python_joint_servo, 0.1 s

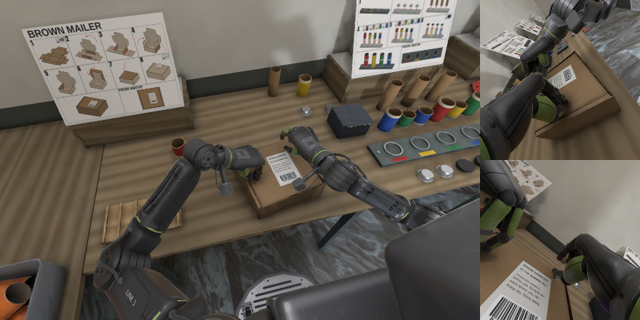R joints 26 27 -46 123 -14 -59 48, 519 -55 122, 64 16 -76, 73 21 65, 10, tips 15 29 124, 15 65 126, 6 43 74, -10 40 66, -21 39 60. L joints 45 39 -44 109 83 -68 -28, 433 65 97, 4 -20 -98, -19 96 -20, 0, tips 15 -41 121, 24 -48 125, 4 -48 124, -10 -42 61, -21 -40 55. Torso joints 382. Base. Camera 82 173 686, 58 -10 -81, -21 -98 -3
right.servo_j([0.449, 0.469, -0.797, 2.141, -0.238, -1.028, 0.834])
right.gripper.move(0.010)
right.move_thumb(0.015, 0.029, 0.124)
right.move_index(0.015, 0.065, 0.126)
right.move_middle(0.006, 0.043, 0.074)
right.move_ring(-0.010, 0.040, 0.066)
right.move_little(-0.021, 0.039, 0.060)
left.servo_j([0.783, 0.683, -0.771, 1.910, 1.450, -1.186, -0.493])
left.gripper.move(0.000)
left.move_thumb(0.015, -0.041, 0.121)
left.move_index(0.024, -0.048, 0.125)
left.move_middle(0.004, -0.048, 0.124)
left.move_ring(-0.010, -0.042, 0.061)
left.move_little(-0.021, -0.040, 0.055)
torso.move(0.382)
base.move(0.000, 0.000, 0.000)

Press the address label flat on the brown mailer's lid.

right.servo_j([0.462, 0.433, -0.813, 2.138, -0.232, -1.068, 0.821])
right.gripper.move(0.009)
left.servo_j([0.755, 0.681, -0.779, 1.892, 1.443, -1.165, -0.525])
left.move_thumb(0.017, -0.058, 0.114)
left.move_index(0.021, -0.039, 0.121)
left.move_middle(0.004, -0.039, 0.119)
left.move_ring(-0.010, -0.043, 0.058)
left.move_little(-0.021, -0.041, 0.053)
